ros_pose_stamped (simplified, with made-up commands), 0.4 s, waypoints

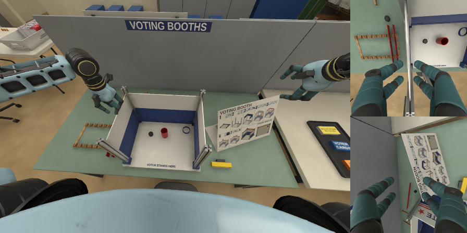R 487 -397 478, 52 -7 -85, -85 0 -52, 56, tips 19 -37 131, 19 36 131, -19 36 131, -19 -36 131. L 430 308 356, 0 3 -100, -5 -100 -3, 20, tips 19 18 131, 19 -18 131, -19 -18 131, -19 18 131. Base. Camera 124 4 778, 55 4 -83, 7 -100 0
right_pose: {position: {x: 0.4873, y: -0.3968, z: 0.4785}, orientation: {x: -0.673, y: 0.687, z: -0.217, w: 0.168}}
right_gripper: {position: 0.0565}
right_thumb: {thumb_x: 0.0191, thumb_y: -0.0366, thumb_z: 0.1309}
right_index: {index_x: 0.0186, index_y: 0.0361, index_z: 0.1308}
right_middle: {middle_x: -0.0186, middle_y: 0.0362, middle_z: 0.1312}
right_ring: {ring_x: -0.0186, ring_y: -0.0362, ring_z: 0.1309}
left_pose: {position: {x: 0.4298, y: 0.3079, z: 0.3561}, orientation: {x: -1.000, y: 0.025, z: 0.003, w: 0.014}}
left_gripper: {position: 0.0203}
left_thumb: {thumb_x: 0.0186, thumb_y: 0.0183, thumb_z: 0.1310}
left_index: {index_x: 0.0186, index_y: -0.0182, index_z: 0.1306}
left_middle: {middle_x: -0.0186, middle_y: -0.0183, middle_z: 0.1307}
left_ring: {ring_x: -0.0186, ring_y: 0.0183, ring_z: 0.1310}
base: {forward: 0.0000, left: 0.0000, turn_left: 0.000}

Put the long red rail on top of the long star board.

right_pose: {position: {x: 0.4846, y: -0.3945, z: 0.4803}, orientation: {x: -0.673, y: 0.687, z: -0.218, w: 0.168}}
right_gripper: {position: 0.0569}
right_thumb: {thumb_x: 0.0191, thumb_y: -0.0371, thumb_z: 0.1309}
right_index: {index_x: 0.0186, index_y: 0.0365, index_z: 0.1307}
right_middle: {middle_x: -0.0186, middle_y: 0.0366, middle_z: 0.1312}
right_ring: {ring_x: -0.0186, ring_y: -0.0370, ring_z: 0.1309}
left_pose: {position: {x: 0.4273, y: 0.3099, z: 0.3563}, orientation: {x: -1.000, y: 0.025, z: 0.002, w: 0.013}}
left_gripper: {position: 0.0207}
left_thumb: {thumb_x: 0.0186, thumb_y: 0.0192, thumb_z: 0.1309}
left_index: {index_x: 0.0186, index_y: -0.0184, index_z: 0.1305}
left_middle: {middle_x: -0.0186, middle_y: -0.0184, middle_z: 0.1307}
left_ring: {ring_x: -0.0186, ring_y: 0.0182, ring_z: 0.1310}
base: {forward: 0.0295, left: -0.0113, turn_left: -0.054}
